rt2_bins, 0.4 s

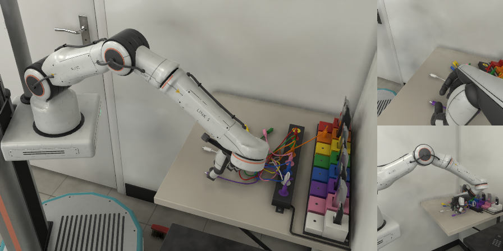R 573 -203 34, -38 20 -90, 45 89 0, 9, tips 25 45 155, 25 89 157, 9 62 105, -14 57 94, -30 55 84. Base. Camera 392 -1119 919, 8 79 -61, 100 -9 2

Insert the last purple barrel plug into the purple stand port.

0 126 129 105 128 128 128 237 128 128 128 128 128 128 128 128 128 128 128 128 128 128 128 128 128 128
